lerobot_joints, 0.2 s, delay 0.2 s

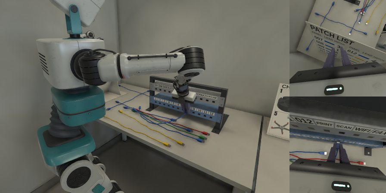R joints 97 40 -123 91 -110 40 -130, 612 -209 79, 48 13 -87, 26 -97 0, 13. L joints 139 91 -121 88 -77 93 135, 413 525 269, 24 -24 -94, -70 -71 0, 23. Torso joints 347. Base. Camera -151 -754 530, 58 73 -36, 78 -62 0
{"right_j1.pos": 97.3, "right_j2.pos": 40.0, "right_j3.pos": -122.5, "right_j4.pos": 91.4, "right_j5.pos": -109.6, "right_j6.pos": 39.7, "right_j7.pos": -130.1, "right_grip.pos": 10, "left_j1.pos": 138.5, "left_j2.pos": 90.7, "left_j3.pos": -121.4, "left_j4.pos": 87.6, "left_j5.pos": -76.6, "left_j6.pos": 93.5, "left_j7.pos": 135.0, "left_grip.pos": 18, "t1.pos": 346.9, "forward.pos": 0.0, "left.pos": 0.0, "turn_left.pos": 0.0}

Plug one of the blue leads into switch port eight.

{"right_j1.pos": 96.7, "right_j2.pos": 38.8, "right_j3.pos": -122.0, "right_j4.pos": 88.9, "right_j5.pos": -108.5, "right_j6.pos": 39.0, "right_j7.pos": -131.5, "right_grip.pos": 0, "left_j1.pos": 138.4, "left_j2.pos": 90.5, "left_j3.pos": -121.5, "left_j4.pos": 87.4, "left_j5.pos": -76.5, "left_j6.pos": 93.3, "left_j7.pos": 134.9, "left_grip.pos": 18, "t1.pos": 346.8, "forward.pos": -0.1, "left.pos": 0.0, "turn_left.pos": 0.0}
